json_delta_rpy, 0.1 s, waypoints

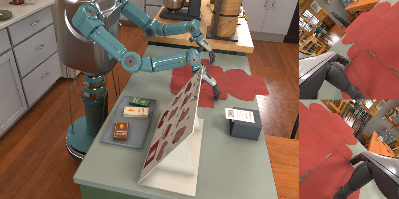R 682 -263 21, -11 0 -99, 99 3 -11, 96, tips 15 -12 123, 21 106 124, 4 109 125. L 668 140 21, -11 0 -99, -99 -4 11, 96, tips 15 12 123, 21 -106 124, 4 -109 125. Base. Camera 581 -1424 739, -12 82 -56, 98 17 4

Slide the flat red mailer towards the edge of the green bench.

{"right": {"position": {"x": -21.1, "y": 7.3, "z": -1.1}, "rotation": {"roll": 0.1, "pitch": 0.7, "yaw": 0.1}, "thumb": {"thumb_x": -0.1, "thumb_y": 0.0, "thumb_z": 0.0}, "index": {"index_x": 0.0, "index_y": -0.1, "index_z": 0.0}, "middle": {"middle_x": -0.2, "middle_y": -2.6, "middle_z": 0.1}}, "left": {"position": {"x": -18.9, "y": 6.3, "z": -0.8}, "rotation": {"roll": -0.5, "pitch": 0.7, "yaw": -0.3}, "middle": {"middle_x": 0.2, "middle_y": 2.1, "middle_z": 0.6}}, "base": {"forward": 0.0, "left": 0.2, "turn_left": 0.0}}
